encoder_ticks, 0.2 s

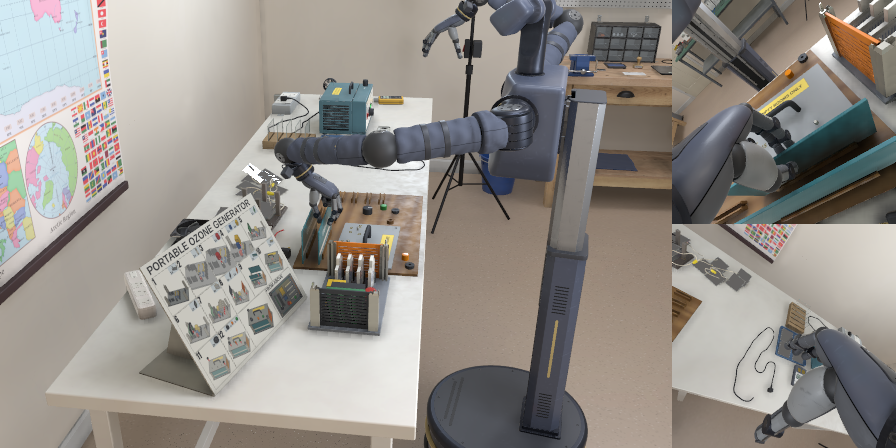R joints 40 123 -11 118 118 -69 19, 361 -411 441, 0 0 -100, 100 0 0, 96, tips 15 -12 123, 21 106 124, 4 106 125, -13 107 122, -28 104 102. L joints 82 28 -97 50 111 -110 -147, 551 269 95, 0 0 -100, 98 17 0, 13, tips 15 -33 124, 24 -61 126, 7 -61 125, -10 -40 66, -22 -39 59. Torso joints 816. Base. Camera -45 1950 909, 29 -86 -42, -95 -32 0
2505,3452,1923,3390,3388,1257,2260,96,15,-12,123,21,106,124,4,106,125,-13,107,122,-28,104,102,2986,2371,945,2611,3314,802,372,13,15,-33,124,24,-61,126,7,-61,125,-10,-40,66,-22,-39,59,816,0,0,2048

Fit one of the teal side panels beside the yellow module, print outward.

2505,3452,1923,3390,3388,1257,2260,96,15,-12,123,21,106,124,4,106,125,-13,107,122,-28,104,102,2987,2371,945,2612,3315,802,372,2,15,-38,124,24,-55,126,7,-56,125,-10,-40,65,-21,-39,59,816,0,0,2048
